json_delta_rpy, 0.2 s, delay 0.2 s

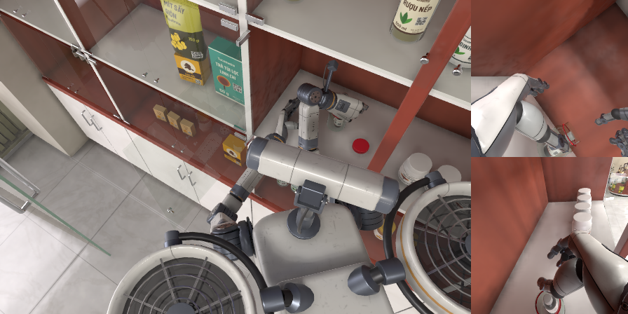R 450 -323 1466, 47 -53 -70, -75 -67 0, 24, tips 15 20 124, 15 75 125, 6 43 74, -10 40 66, -22 39 60. L 500 -180 1400, 8 -99 12, -99 -9 -11, 96, tips 15 12 123, 21 -105 124, 4 -105 125, -13 -106 122, -28 -104 102. Camera -223 168 2466, 49 -5 -87, -21 -98 -6

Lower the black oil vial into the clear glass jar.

{"right": {"position": {"x": -19.0, "y": -16.2, "z": 8.9}, "rotation": {"roll": 0.3, "pitch": 0.0, "yaw": -4.7}, "grip": 0.29}}
